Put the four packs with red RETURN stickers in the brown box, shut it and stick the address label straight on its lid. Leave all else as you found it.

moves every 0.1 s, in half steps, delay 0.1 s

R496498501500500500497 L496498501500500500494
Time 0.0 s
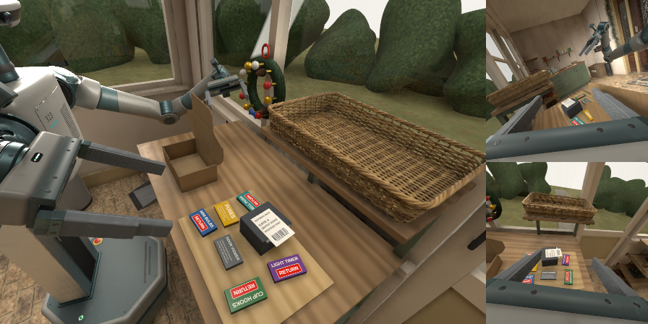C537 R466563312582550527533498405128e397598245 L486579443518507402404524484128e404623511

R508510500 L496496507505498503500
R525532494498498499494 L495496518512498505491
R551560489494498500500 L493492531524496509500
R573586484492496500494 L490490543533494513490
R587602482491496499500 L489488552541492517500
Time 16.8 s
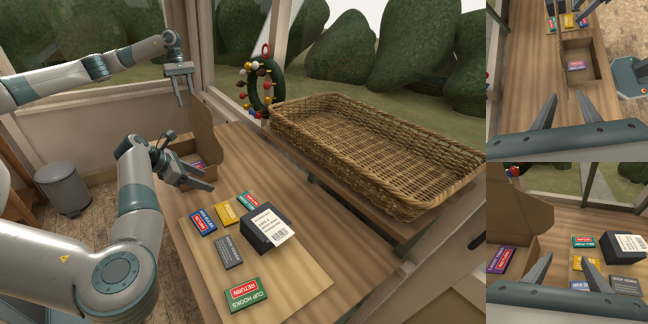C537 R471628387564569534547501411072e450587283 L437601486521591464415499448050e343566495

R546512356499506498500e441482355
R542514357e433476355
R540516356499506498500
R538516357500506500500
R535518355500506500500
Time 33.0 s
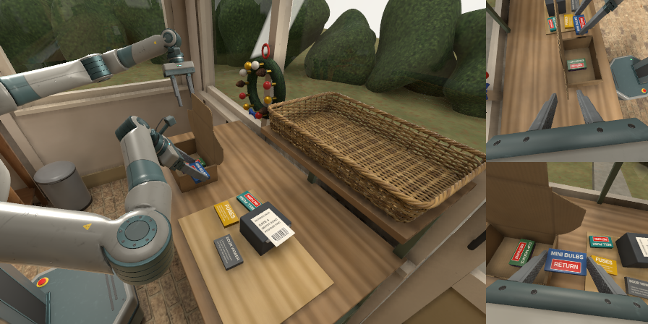C537 R459626409555577534553500415098e453585312 L437601486521591464415499448050e343566495

R454496637e480502654
R458498624502504499500
R464498603
R476498566
hold
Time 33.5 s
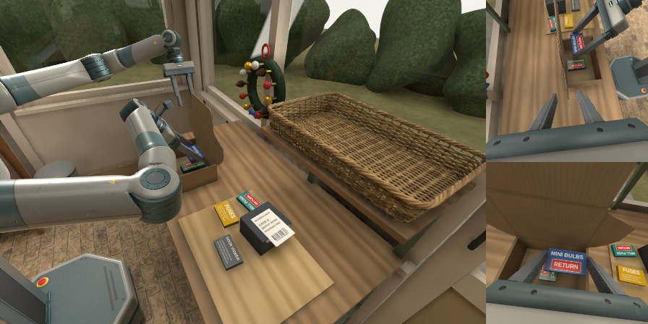C537 R452626432556576533551500414098e450585334 L437601486521591464415499448050e342566495

hold
R498498501500500500500
hold
hold
R490504516
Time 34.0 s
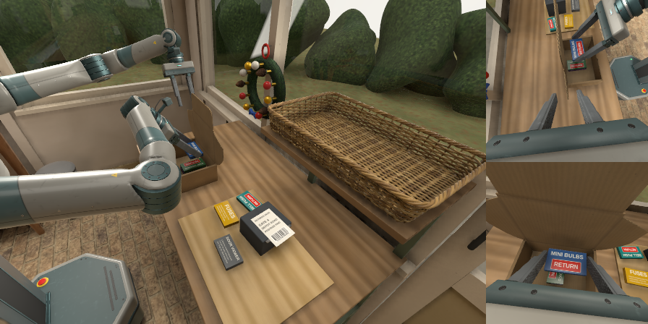C537 R450626437556576533550500414098e449585339 L437601486522591464415499448050e342566495

R483514528
R479544534
R483572526
R488586514
R494586506
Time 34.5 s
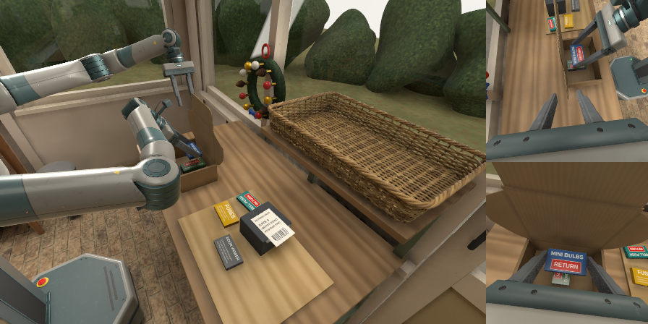C537 R448633442556576532550500414098e446590344 L437601486522591464415499448050e342566495

R496572501
R498556499
R498536499
R499518498500500500520
hold
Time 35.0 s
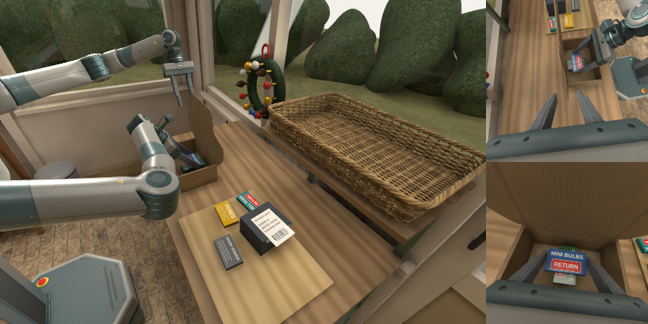C537 R447646442556576532550500414098e445597343 L437601486522591464415499448050e342566495

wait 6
R499498496
hold
hold
R499498496
hold
hold
R499470498
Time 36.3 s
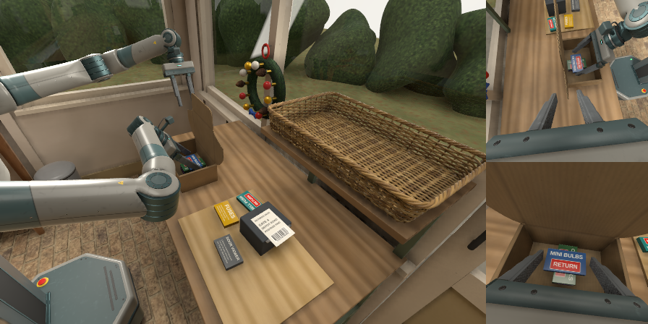C537 R447647442556576532550500414118e445597343 L437601486522591464415499448050e342566495

R501440496e509462501
R506402486
R513386469
R531398436501498498500
R546424404
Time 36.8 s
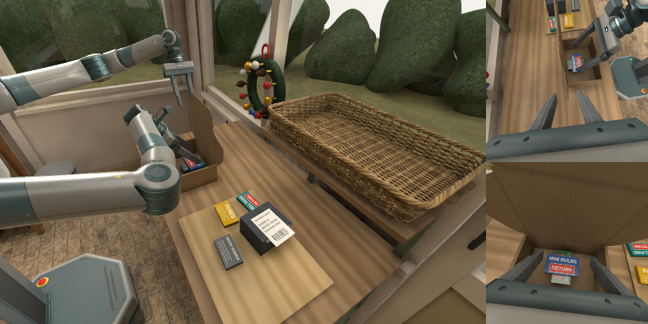C537 R449633440556576532550500414118e447590342 L437601486522591464415499448050e342566495

R559456379503496495500
R567476369503496497500e529486347
R572492367503494495500e519496337
R577500370503496495497e510498334
R585512376505496494500e498506335
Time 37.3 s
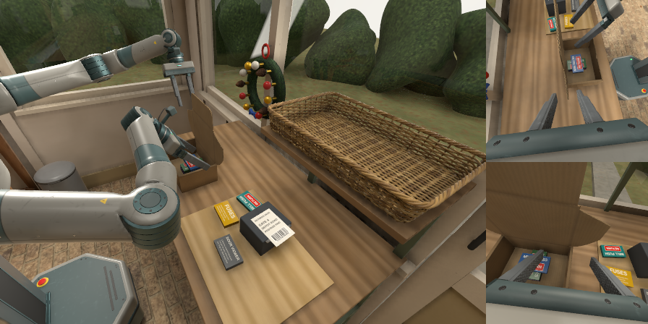C537 R462626414557574536553500415116e453585311 L437601486522591464415499448050e343566495

R592520384505496494500e489508340
R601532392505496494500e480514353
R606538401503496495500e476512367
R611548410503496495500e473516383
R612550420502494493500e472514402
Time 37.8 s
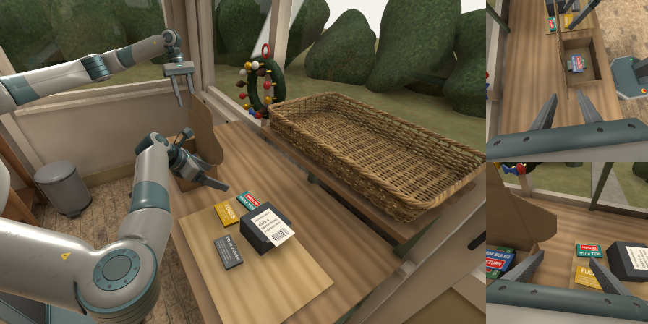C537 R480631395558571539555501417115e451586287 L437601486522591464415499448050e343566495

R603550433
R587542448503496495500
R557530466
hold
hold
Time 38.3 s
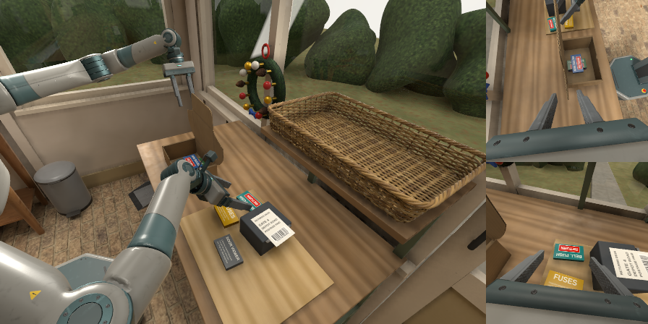C537 R498640384559569542558500418115e446589271 L437601486521591464415499448050e343566495

hold
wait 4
R495496504
hold
hold
R498498501
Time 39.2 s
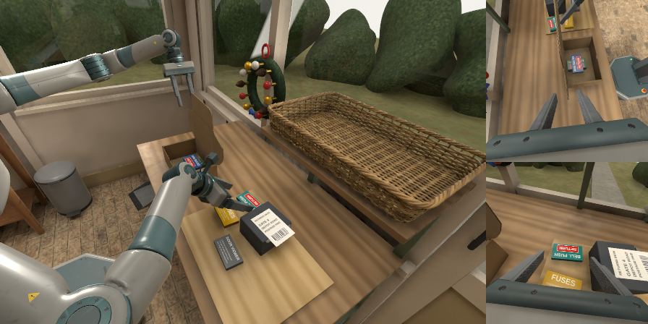C537 R498640384559569542558500418115e446589271 L437601486521591464415499448050e343566495

hold
hold
R511514509
R525530522501500498500
R538546530
R546552534
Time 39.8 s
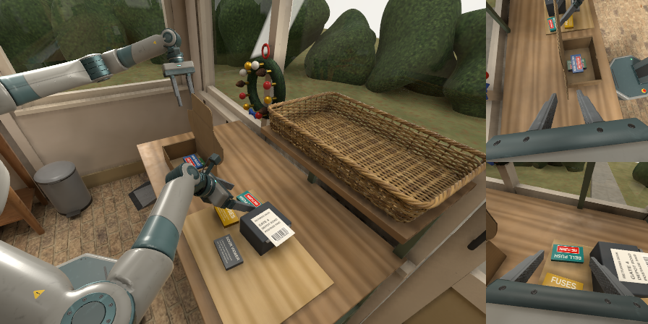C537 R501644387559568542558500418115e446591274 L437601486521591464415500448050e343566495

R543550531
R535542527e508518541
R524526518
R513514509
hold
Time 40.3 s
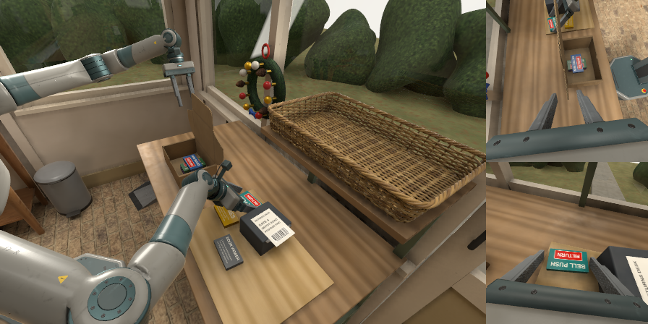C537 R508652391560568542558500418115e447595280 L437601486521591464415499448050e343566495

R499500502
hold
R498498501500500500480
hold
hold
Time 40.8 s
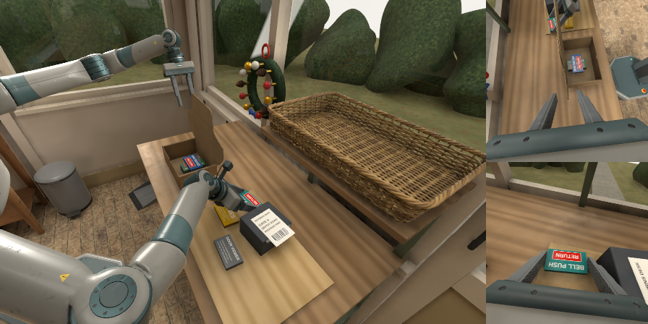C537 R508652392560568543558500419099e448595281 L437601486521591464415499448050e343566495

hold
hold
R498498499500500500496
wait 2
R494472500
R484448501500502500500
R454426506
R419422508
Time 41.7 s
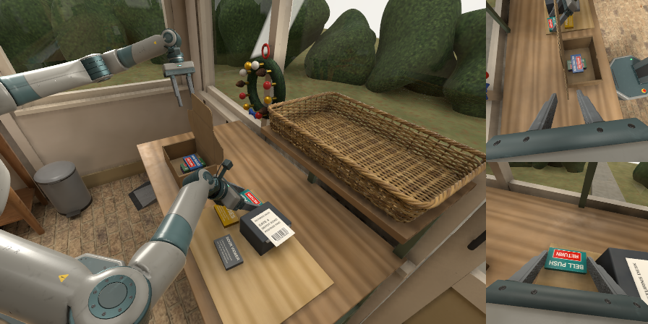C537 R508650391560568542558500418098e448594280 L437601486521591464415499448050e343566495

R388428511500502500500
R374434511e507480515
R367438516500504500500
R366440520
R366446533498504501500
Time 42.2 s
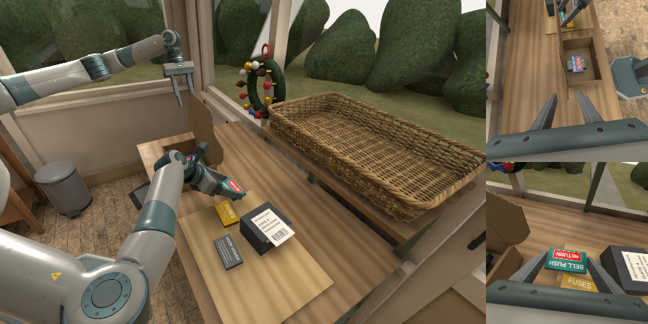C537 R489636394561568542557500418098e449590280 L437601486521591464415499448050e343566495

R371450550498504501500e520490594
R379458570498504501500e521492623
R391466590500504500500e515498646
R405474606500506500500e509504660
R417482617500506500500e499502670
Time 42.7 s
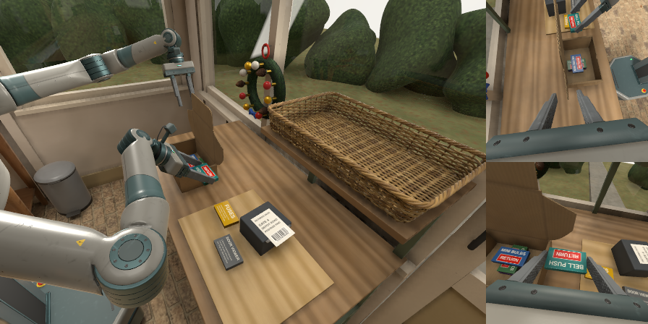C537 R465627404561568540554500416098e452588298 L437601486521591464415499448050e343566495

R432488627500506500500
R442496631500506500500
R455500618
R466502600e476492612
R480500565502502499500e484488570
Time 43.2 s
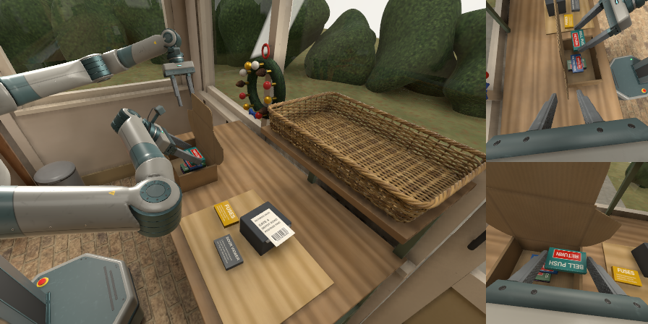C537 R452626428563569536551500414098e450589330 L437601486521591464415499448050e343566495

R490498535e492486536
hold
hold
hold
hold
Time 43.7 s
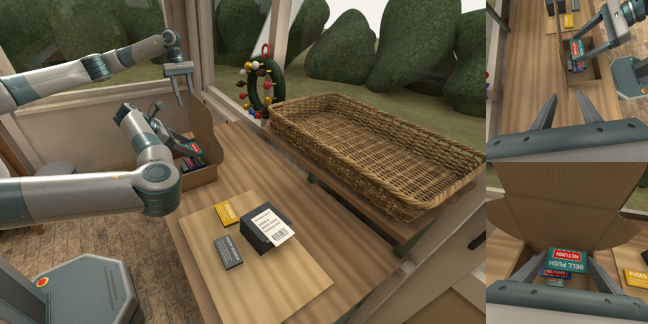C537 R449626436563568536550500413098e448587338 L437601486522591464415499448050e342566495

hold
hold
R499498496
R501498496
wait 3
R486510517
R476524532
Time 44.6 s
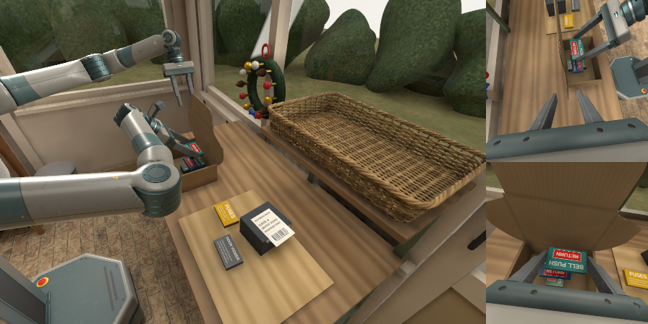C537 R450626436563568536550500413098e449587338 L437601486522591464415499448050e343566495

R475556535
R483580526499500498500
R491586511
R495574504
R498546499
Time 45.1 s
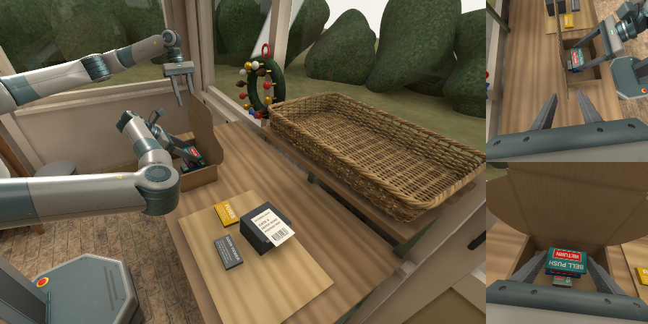C537 R447637441564568536550499413098e446594344 L437601486522591464415499448050e343566495

R498526499500498500517
hold
hold
hold
R499498496
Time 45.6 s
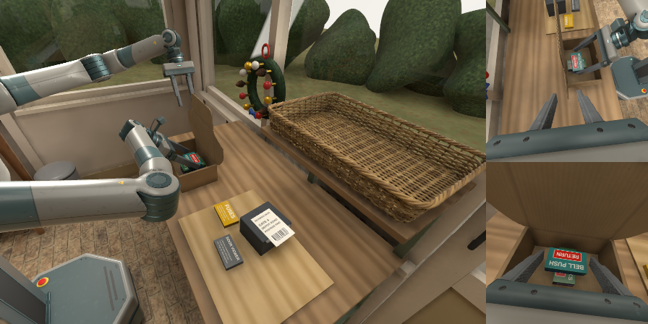C537 R446643442564568537550499414115e445598343 L437601486522591464415499448050e342566495

hold
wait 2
R499470498
R501440498500500500497e509460501
R503400491498492501500
R507380481496484501493
